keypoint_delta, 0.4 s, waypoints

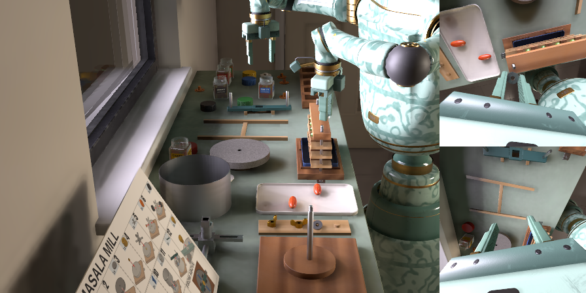R 116 525 1909, 0 100 -1, 96 0 29, 62. L 266 577 1524, 2 100 9, 50 -9 86, 24. Base. Camera 774, -2 40 92, 100 4 0

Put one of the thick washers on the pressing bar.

L521495642486499503475495538 B500500500
